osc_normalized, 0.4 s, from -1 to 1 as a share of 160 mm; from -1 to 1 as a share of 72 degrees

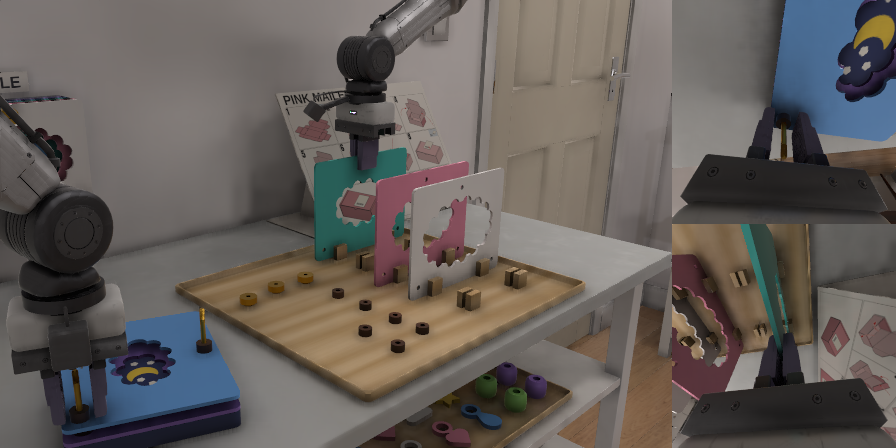R 108 -273 166, 0 0 -100, 98 -21 0, 4. L 9 368 57, 0 0 -100, -53 -85 0, 25. Base. Camera -508 675 400, 55 -78 -29, -81 -58 0

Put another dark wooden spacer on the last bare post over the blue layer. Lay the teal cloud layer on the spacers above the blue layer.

[0.061, 0.280, 0.212, 0.000, 0.000, 0.000, 1.00, -0.004, -0.002, 0.194, 0.000, 0.000, 0.000, 0.47, 0.000, 0.000, 0.000]
